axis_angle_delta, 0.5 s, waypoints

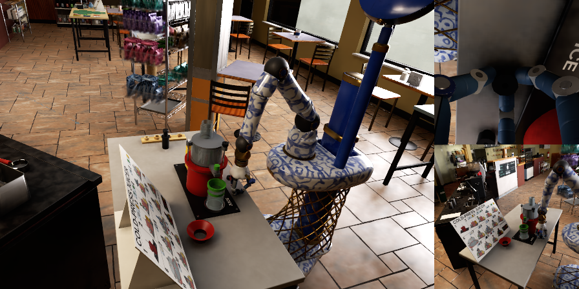R 392 44 18, 0 0 -100, 95 -30 0, 22, tips 0 -21 147, 16 9 147, -15 9 147. Base. Camera 924 1011 878, -34 -80 -50, -94 34 9

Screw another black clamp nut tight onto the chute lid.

position: 0.0 0.0 1.9; gripper: 0.5; thumb: 0.0 2.2 -1.2; index: -2.6 -1.5 -1.8; middle: 2.6 -1.5 -1.8
base: 0.0 0.0 0.0
